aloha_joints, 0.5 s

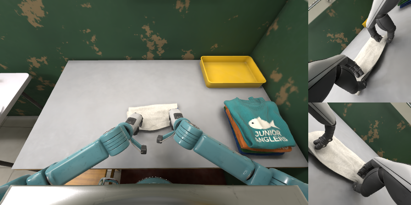R joints 18 23 -55 115 -13 -78 59, 401 -85 14, 10 0 -100, 99 2 10, 17, tips 16 34 122, 20 64 124, 4 68 125. L joints 14 26 -55 119 -10 -72 50, 378 74 15, 10 -2 -99, -97 22 -10, 19, tips 15 -33 123, 21 -64 125, 4 -69 125. Torso joints 330. Base. Head 0 56. Camera 130 0 594, 56 0 -83, 0 -100 0
[0.252, 0.459, -0.961, 2.070, -0.178, -1.254, 0.874, 0.20, 0.015, -0.033, 0.123, 0.021, -0.064, 0.125, 0.004, -0.069, 0.125, 0.306, 0.408, -0.967, 1.999, -0.235, -1.359, 1.036, 0.18, 0.016, 0.034, 0.122, 0.020, 0.064, 0.124, 0.004, 0.068, 0.125, 0.330, 0.000, 0.000, 0.000, 0.000, 0.980]

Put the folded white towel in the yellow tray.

[0.251, 0.461, -0.960, 2.062, -0.177, -1.243, 0.876, 0.18, 0.015, -0.035, 0.123, 0.021, -0.061, 0.124, 0.004, -0.067, 0.125, 0.304, 0.410, -0.968, 1.990, -0.234, -1.351, 1.038, 0.28, 0.015, 0.025, 0.125, 0.022, 0.068, 0.126, 0.004, 0.067, 0.126, 0.330, 0.000, 0.000, 0.000, 0.001, 0.978]
